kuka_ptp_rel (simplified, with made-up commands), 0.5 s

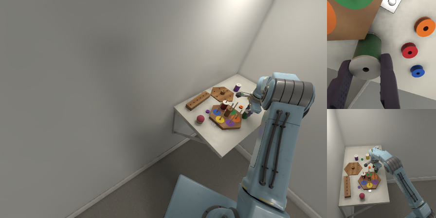R joints -3 53 -13 71 -5 66 51, 697 -38 56, 1 1 -100, 99 17 1, 36. Torso joints 522. Base. Camera 10 218 655, 59 28 -76, 43 -90 0

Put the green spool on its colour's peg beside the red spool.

PTP_REL {A1 -2.71, A2 -6.52, A3 -1.73, A4 -4.60, A5 -5.66, A6 13.69, A7 -1.65}
GRIP(0.5)
